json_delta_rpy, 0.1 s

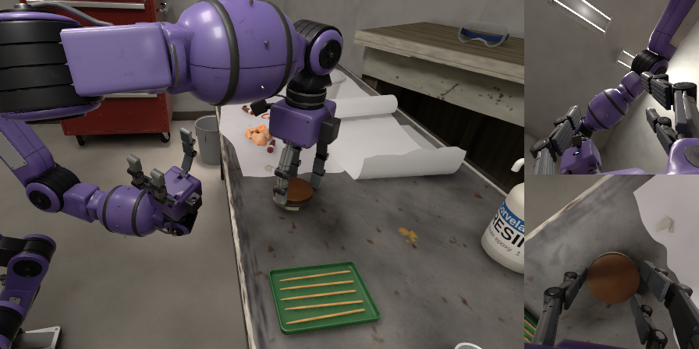R 818 -131 817, 0 0 -100, 71 71 0, 74. L 588 -73 866, 0 -31 95, -65 -72 -24, 94. Camera 657 -597 1169, 17 81 -56, 98 -17 5

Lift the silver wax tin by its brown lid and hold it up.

{"right": {"position": {"x": -0.1, "y": -0.1, "z": 4.1}, "grip": 0.49}, "left": {"position": {"x": -0.1, "y": -3.5, "z": -1.1}, "rotation": {"roll": -3.7, "pitch": 0.1, "yaw": -0.9}}}
